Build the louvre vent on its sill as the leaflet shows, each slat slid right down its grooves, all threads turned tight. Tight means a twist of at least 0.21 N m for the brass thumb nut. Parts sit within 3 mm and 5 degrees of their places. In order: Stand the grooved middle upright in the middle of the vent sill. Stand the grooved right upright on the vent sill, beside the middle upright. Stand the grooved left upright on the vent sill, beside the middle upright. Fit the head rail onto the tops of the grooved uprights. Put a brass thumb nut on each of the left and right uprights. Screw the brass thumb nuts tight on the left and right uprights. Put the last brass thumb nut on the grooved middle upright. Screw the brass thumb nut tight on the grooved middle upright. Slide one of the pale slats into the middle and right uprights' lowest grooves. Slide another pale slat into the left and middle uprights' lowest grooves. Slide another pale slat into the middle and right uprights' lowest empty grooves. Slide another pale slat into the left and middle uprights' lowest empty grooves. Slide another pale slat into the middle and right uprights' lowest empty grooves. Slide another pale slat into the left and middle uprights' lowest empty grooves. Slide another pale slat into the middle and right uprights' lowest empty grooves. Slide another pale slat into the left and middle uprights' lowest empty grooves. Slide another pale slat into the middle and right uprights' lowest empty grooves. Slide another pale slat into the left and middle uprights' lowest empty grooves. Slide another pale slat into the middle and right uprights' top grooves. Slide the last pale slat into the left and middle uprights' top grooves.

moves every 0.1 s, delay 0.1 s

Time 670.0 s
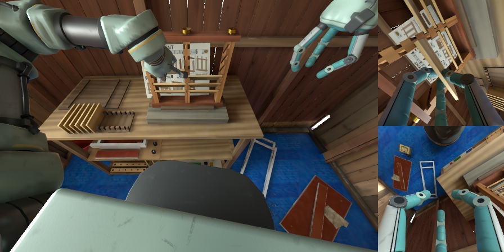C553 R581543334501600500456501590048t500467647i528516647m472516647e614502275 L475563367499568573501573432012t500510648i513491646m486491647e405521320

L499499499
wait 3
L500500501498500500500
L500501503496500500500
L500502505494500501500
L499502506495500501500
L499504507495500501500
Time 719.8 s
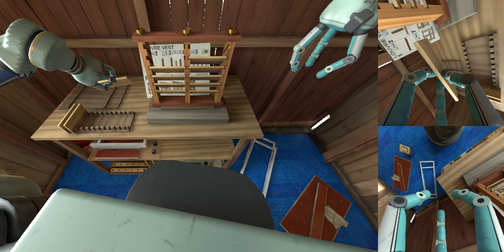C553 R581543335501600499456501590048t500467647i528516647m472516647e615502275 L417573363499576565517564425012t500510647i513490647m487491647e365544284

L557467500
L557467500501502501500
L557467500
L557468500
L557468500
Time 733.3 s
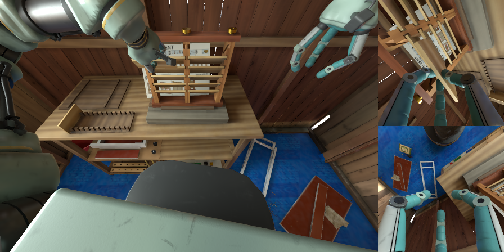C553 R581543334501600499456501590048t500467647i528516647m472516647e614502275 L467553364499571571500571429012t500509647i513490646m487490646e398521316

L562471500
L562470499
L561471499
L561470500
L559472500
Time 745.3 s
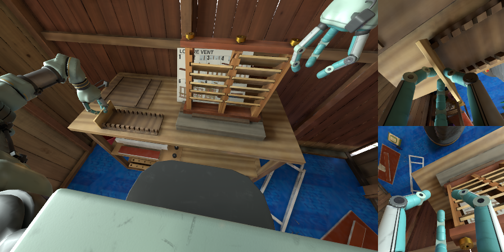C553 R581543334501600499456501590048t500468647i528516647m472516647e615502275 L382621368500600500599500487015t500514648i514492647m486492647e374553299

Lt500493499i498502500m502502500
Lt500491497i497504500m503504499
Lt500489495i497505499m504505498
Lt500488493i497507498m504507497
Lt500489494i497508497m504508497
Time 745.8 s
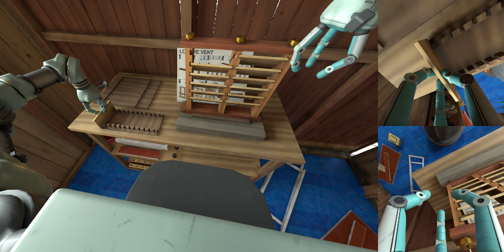C553 R581543334501600499456501590048t500468647i528516647m472516647e615502275 L382621369500600500599500487013t500510648i514490648m486490647e374553299

hold
L501497499
L501487499
L502475499
L506463498
L514458496501502500500
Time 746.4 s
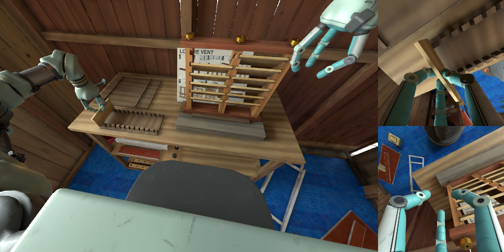C553 R581543334501600499456501590048t500468647i528516647m472516647e615502275 L382616368500600500599500487012t500510648i513491647m486491647e374551298

L529458494505509500500
L543461491509517500500
L552464489512525500500
L556466489514529501500
L556466489517533503500
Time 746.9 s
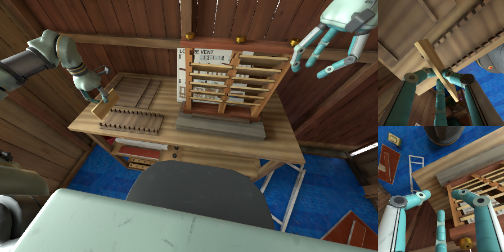C553 R581543334501600499456501590048t500468647i528516647m472516647e615502275 L398600366501599511594503465012t500510648i513491647m486491647e371546295

L557466489518534504500
L557466488520536506500
L557466488521537508500
L556467488522537511500
L556467489521535513500
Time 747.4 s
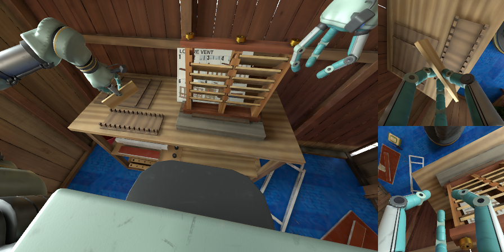C553 R581543334501600499456501590048t500468647i528516647m472516647e615502275 L423585363505592538562527426012t500510648i513491647m486491647e369543292

L556467489521533515500
L557467489521531516500
L557467489520528517500
L556467489518525516500
L556467489515520514500
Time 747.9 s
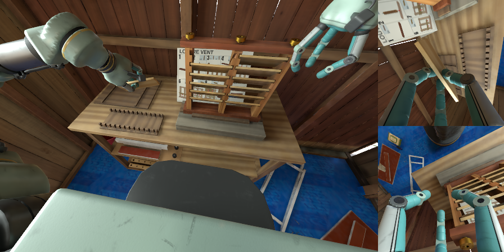C553 R581543334501600499456501590048t500468647i528516647m472516647e615502275 L445572359509579561516559421012t500510648i513491647m486491647e375536299

L556467489512515511500
L557467490508509507500
L557467490
L556466491
L556466490
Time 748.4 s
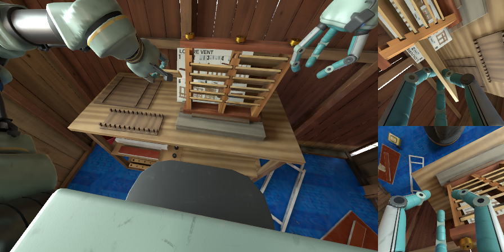C553 R581543334501600499456501590048t500468647i528516647m472516647e614502275 L473556355511569571489572431012t500510648i513491647m487491647e394521313

L556466490
L556466490
L555466490
L555466491
L553467491
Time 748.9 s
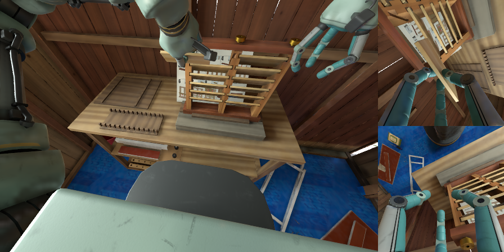C553 R581543334501600499456501590048t500468647i528516647m472516647e614502275 L496543352511570571490572431012t500510648i513491647m487491647e420505318

L549471492
L537481497
L523493502
L509500504
L502501503
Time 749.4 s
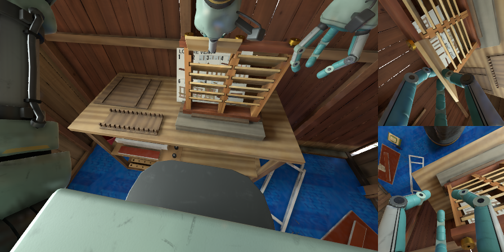C553 R581543334500600500456501590048t500468647i528516647m472516647e614502275 L516533351511570571490572431012t500510648i513491647m487491647e439496317

hold
hold
hold
hold
hold
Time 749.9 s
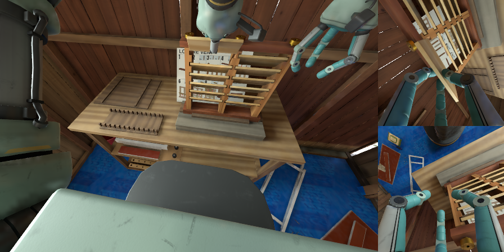C553 R581543334500600500456501590048t500468647i528516647m472516647e614502275 L517533351511570571490572431012t500510648i513491647m487491647e440497317

L497499499
L496499499
hold
hold
hold
L500501503
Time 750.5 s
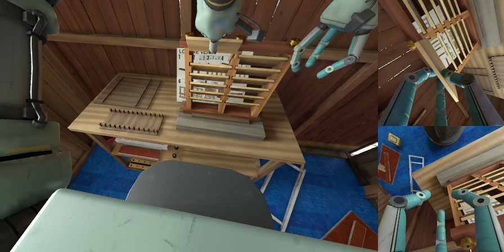C553 R581543334500600500456501590048t500468647i528516647m472516647e614502275 L516533351512570571490572431012t500510648i513491647m487491647e440497317

L501504507
L501507510
L501507510500499500500
L501508509
L501509509
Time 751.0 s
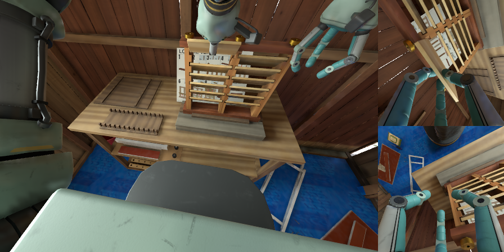C553 R581543334500600499456501590048t500468647i528516647m472516647e614502275 L517536355511570571490572431012t500510648i513491647m487491647e440499319

L500512509e502515510
L500514511
L500515512
L501513512
L500508508
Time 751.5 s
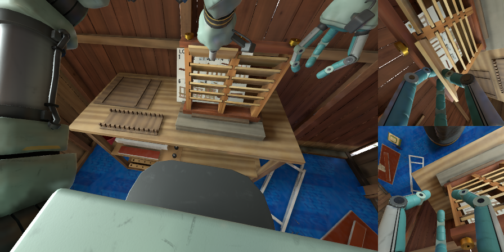C553 R581544334501600500456501590048t500468647i528516647m472516647e614502275 L518542360511570571490572431012t500510648i514491647m487491647e441504322

hold
hold
hold
hold
Lt500498499i500501499m500501499
L499498498t500499500i500501500m500501500
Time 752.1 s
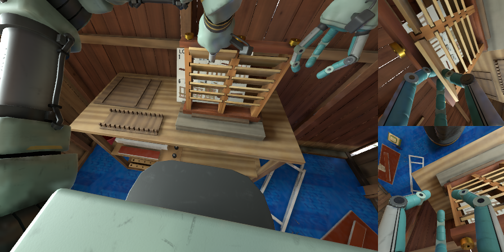C553 R581544334500600500456501590048t500468647i528516647m472516647e614502275 L518544362511570571490572431012t500510648i514491647m487491647e441506323

Lt500501500i501500500m499500500
L498496497t500501499i502499500m498499500
L497492492t500502499i503499500m497499500
L496486486t500503499i504498500m496498500
L495480477t500510499i506497499m494497499
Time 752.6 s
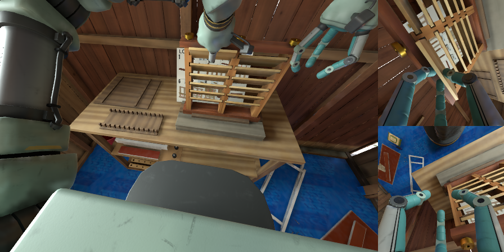C553 R581544334500600499456501590048t500468647i528516647m472516647e614502274 L518543360511570571490572431018t500513648i516489648m484489647e441505323

L495478472t500508499i503499499m497499499
L495483472i500501500m500501500
L495491477t500501500
L496497485t500499500
Lm501501500
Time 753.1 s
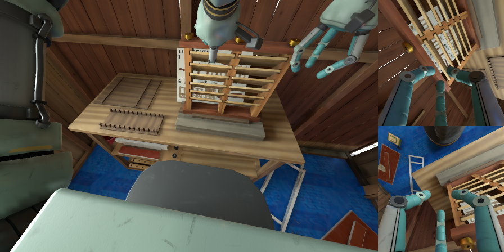C553 R581543334500600500456501590048t500468647i528516647m472516647e614502275 L516536350511569571490572431027t500521647i519489647m482489647e440498319

hold
hold
hold
L498497491t500504500i503499500m497499500
L496495482t500512500i510494500m489494500
L494492469t500520500i517490500m483490500e500492494
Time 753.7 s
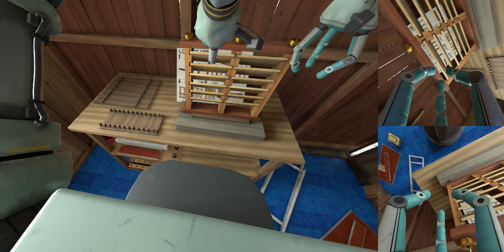C553 R581544334500600499456501590048t500468647i528516647m472516647e614502275 L516536348511570571490572431027t500521647i518489647m482489647e440497318

L492490461t500520500i518490500m482490500e501489491
L492489457e502487489
L492490459e502486488
L494492467e503489491
L495494477
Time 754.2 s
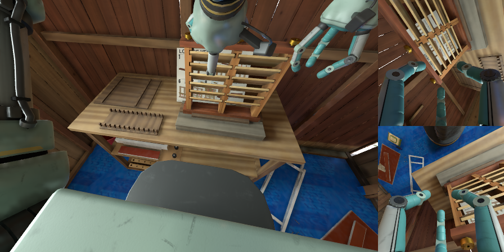C553 R581543334500600500456501590048t500468647i528516647m472516647e614502275 L513532333511569571490572431072t500545647i538478647m462478647e441491313

L497496487
hold
hold
hold
hold
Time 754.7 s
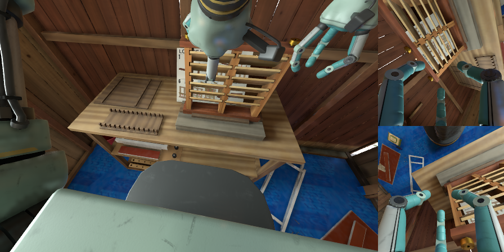C553 R581543334500600499456501590048t500468647i528516647m472516647e614502275 L512531327511570571490572431073t500545647i539478647m461478647e441489311

hold
hold
hold
L498499499
hold
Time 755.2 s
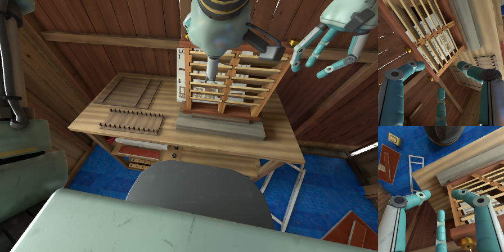C553 R581543334500600500456501590048t500468647i528516647m472516647e614502275 L512531327511570571490572431073t500545647i539478647m461478647e441489311

hold
hold
hold
hold
hold
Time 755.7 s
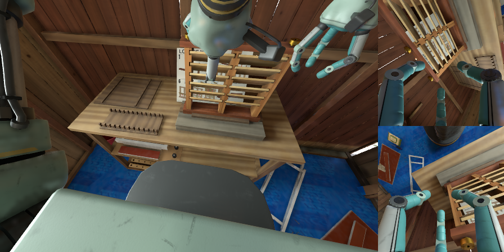C553 R581543334500600500456501590048t500468647i528516647m472516647e614502275 L512531327511570571490572431073t500545647i539478647m461478647e441489311

done
